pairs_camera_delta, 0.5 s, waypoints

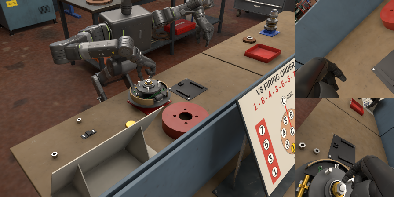R -6 -107 1297, 2 81 58, 88 -29 37, 19, tips 15 23 124, 15 71 125, 7 44 74, -10 40 66, -21 39 60. L 307 -310 1450, 2 81 58, -57 -47 67, 31, tips 15 -15 125, 15 -78 125, 6 -43 74, -10 -40 66, -22 -39 60. Base. Camera 1639, -3 -81 -58

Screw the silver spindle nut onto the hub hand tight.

R: position x=+10 y=+2 z=+1 rotation rx=-0.4 ry=+0.7 rz=+0.1 grip=+1 thumb thumb_x=+0 thumb_y=+0 thumb_z=+0 index index_x=-1 index_y=+0 index_z=+0 middle middle_x=+0 middle_y=+0 middle_z=+0 ring ring_x=+0 ring_y=+0 ring_z=-1 little little_x=+0 little_y=+0 little_z=+0 | L: position x=+0 y=+0 z=+0 grip=-1 thumb thumb_x=+0 thumb_y=+0 thumb_z=+0 index index_x=+0 index_y=+0 index_z=+0 middle middle_x=+0 middle_y=+0 middle_z=-1 ring ring_x=+0 ring_y=+0 ring_z=+0 little little_x=-1 little_y=+1 little_z=+0 | base forward=-1 left=+0 turn_left=+0.0
